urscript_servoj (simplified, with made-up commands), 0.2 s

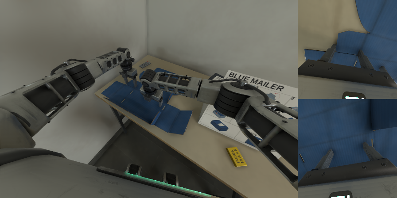R joints 70 -4 -94 66 61 -80 94, 472 66 816, 20 -7 -98, -34 -94 0, 93. L joints 68 19 -69 33 72 -81 -8, 593 243 815, -2 -7 -100, -33 -94 7, 68. Torso joints 426. Base. Head 12 52. Camera 112 15 1292, 61 13 -78, 20 -98 0
right: servoj([1.2240, -0.0702, -1.6447, 1.1471, 1.0573, -1.4003, 1.6376])
right: rq_move(40)
left: servoj([1.1922, 0.3282, -1.2076, 0.5773, 1.2553, -1.4064, -0.1353])
left: rq_move(98)
set_torso([0.426])
set_base([0.000, 0.000, 0.0000])
set_head([0.2054, 0.9011])

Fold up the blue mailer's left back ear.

right: servoj([1.2050, -0.0788, -1.6565, 1.1174, 1.0507, -1.3749, 1.6273])
left: servoj([1.1956, 0.3181, -1.2040, 0.5636, 1.2632, -1.4118, -0.1405])
left: rq_move(104)
set_torso([0.425])
set_base([0.000, 0.000, -0.0006])
set_head([0.2061, 0.8983])
